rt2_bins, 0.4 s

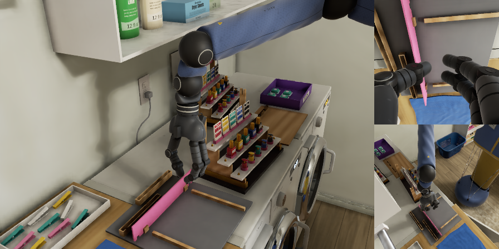R 897 112 129, -2 16 -99, -99 13 4, 16, tips 0 -20 176, 15 19 179, -15 19 178. Camera 431 815 720, 48 -75 -46, -85 -53 -4

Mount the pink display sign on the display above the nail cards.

0 161 156 98 126 133 152 227 128 128 128 128 128 128 128 128 128
